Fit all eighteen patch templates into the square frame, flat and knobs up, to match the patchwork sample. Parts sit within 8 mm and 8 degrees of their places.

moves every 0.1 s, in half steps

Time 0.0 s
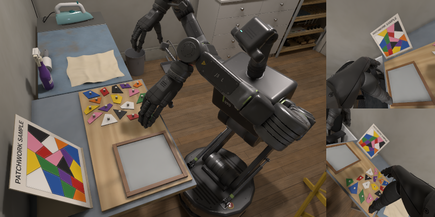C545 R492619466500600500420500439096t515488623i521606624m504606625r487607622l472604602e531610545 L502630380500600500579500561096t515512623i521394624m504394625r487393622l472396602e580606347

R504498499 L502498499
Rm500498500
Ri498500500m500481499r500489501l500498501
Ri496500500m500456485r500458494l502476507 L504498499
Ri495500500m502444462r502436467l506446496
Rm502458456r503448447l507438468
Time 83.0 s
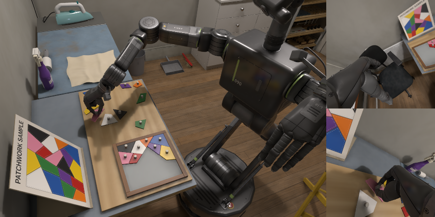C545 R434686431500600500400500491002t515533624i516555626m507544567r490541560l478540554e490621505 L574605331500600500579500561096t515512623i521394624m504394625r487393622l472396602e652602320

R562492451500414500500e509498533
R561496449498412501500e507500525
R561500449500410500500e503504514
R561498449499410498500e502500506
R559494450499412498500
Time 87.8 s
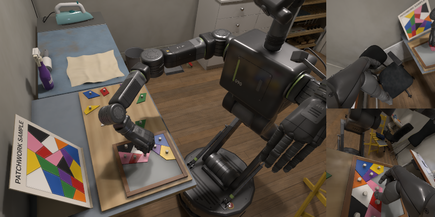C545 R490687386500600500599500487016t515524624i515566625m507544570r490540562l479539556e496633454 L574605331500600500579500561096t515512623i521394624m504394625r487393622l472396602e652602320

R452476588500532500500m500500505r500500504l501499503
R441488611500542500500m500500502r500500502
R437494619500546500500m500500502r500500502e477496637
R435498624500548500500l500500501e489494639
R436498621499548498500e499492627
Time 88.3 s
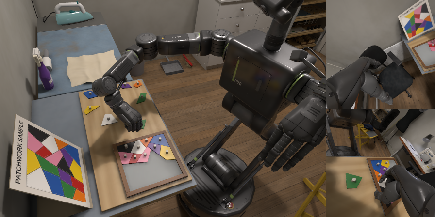C545 R475685412500600500588500453015t515526624i515568625m507543574r491540566l479539559e489630483 L574605331500600500579500561096t515512623i521394624m504394625r487393622l472396602e652602320

R435498624499548498500e509496624
R436500621500548500500e516496613
R440508616500544500500e519500597
R445514604500540500500e522500581
R458524582500530500500
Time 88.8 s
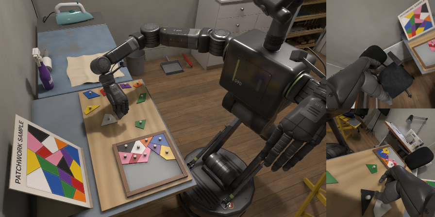C545 R462687436500600500568499427015t515526624i515568625m507543574r491540566l479538559e492630509 L574605331500600500579500561096t515512623i521394624m504394625r487393622l472396602e652602320

R471528557501522502500
R486522528
hold
hold
hold
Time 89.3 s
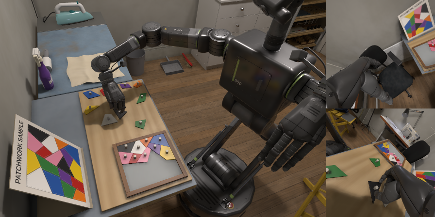C545 R457691444500600500561500421015t515526624i515568625m507543574r491540566l479538559e493631514 L574605331500600500579500561096t515512623i521394624m504394625r487393622l472396602e652602320

hold
hold
R502498499
R503498497
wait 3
R503508501t500502500i500499500
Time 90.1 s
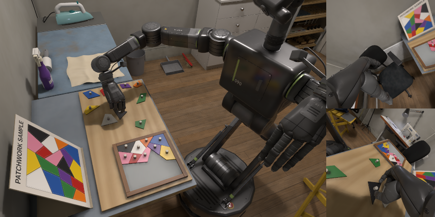C545 R457691443500600500561500421015t515526624i515568625m507543574r490540566l479538559e493631514 L574605331500600500579500561096t515512623i521394624m504394625r487393622l472396602e652602320

R503518501t500504500i500497500
R501522502t500504500
R500518500t500504500i500497500
R500508500500500500500t500504500i500497500
R502504499i500497500
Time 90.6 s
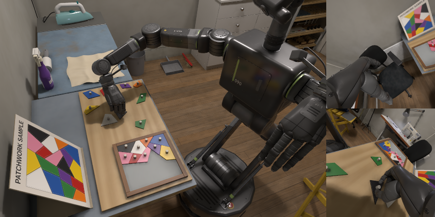C545 R457695443500600500561500421008t515531624i515565625m507544574r491540566l479538559e493633513 L574605331500600500579500561096t515512623i521394624m504394625r487393622l472396602e652602320

Rt500504500i500496500
Rt500504500i500496500
Ri500496500
Rt500504500i500496500
Rt500502500i500498500
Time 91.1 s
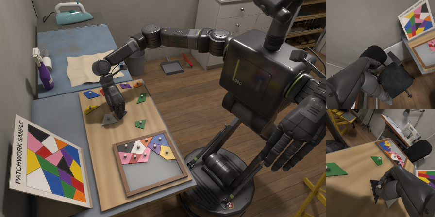C545 R457696443500600500561500421001t515536625i516560626m507544574r491540566l479538559e493633513 L574605331500600500579500561096t515512623i521394624m504394625r487393622l472396602e652602320

Rt500503499i500497499m500500499r500500499l500501500
R502494499m500500497r500500498l500501498
R502488499t501505499i501495499r500500497
R502476499m500500497l500500497
R504466499500502500500m500500497r500501498l500501498
R506462494500510500500r499501498
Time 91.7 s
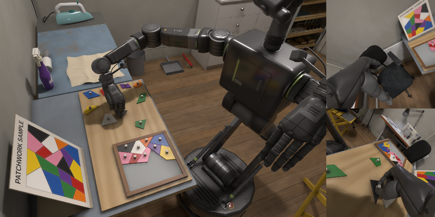C545 R458692443500600500561500420000t515536625i516559626m507544570r491540563l479540556e493632514 L574605331500600500579500561096t515512623i521394624m504394625r487393622l472396602e652602320

R512464485500522500500
R524468471500540500500
R533474455500558500500t500505498m500500499r500501499l500500499e516480539
R540482444500572500500e515478537
R543490441500578500500m500500498r500500499
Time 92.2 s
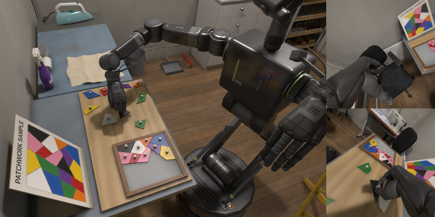C545 R463686435500600501529501404000t515536624i516559626m507544568r490542561l478540555e496628520 L574605331500600500579500561096t515512623i521394624m504394625r487393622l472396602e652602320

R543494441498576501500t500506498i500494498r500500499
R540496444498572501500i501494498l501500499
R539496447497570499500r500500499
R539498448499568498500
R539498447500570500500
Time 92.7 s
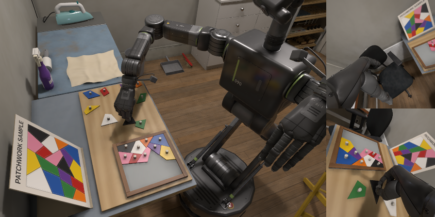C545 R472685424500600500477501403000t515537624i516559625m507544567r490541560l479540554e496625521 L574605331500600500579500561096t515512623i521394624m504394625r487393622l472396602e652602320

R540498444500572500500
R541498440500578500500
R540498438498582501500
R541498435499586503500
R543496434499586503500
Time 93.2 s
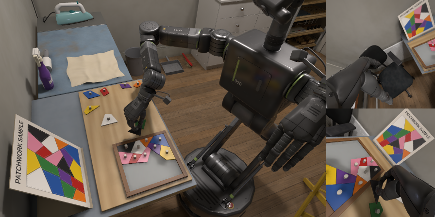C545 R482686409500600500421500438000t515537624i516559625m507544567r490541560l479540554e490627502 L574605331500600500579500561096t515512623i521394624m504394625r487393622l472396602e652602320

R545496434500586500500
R546498436500584500500e500512346
R546498436500586500500e514512343
R546500438500586500500t501506498m500500499r500501499e527504345
R546502438502584499500e538488352
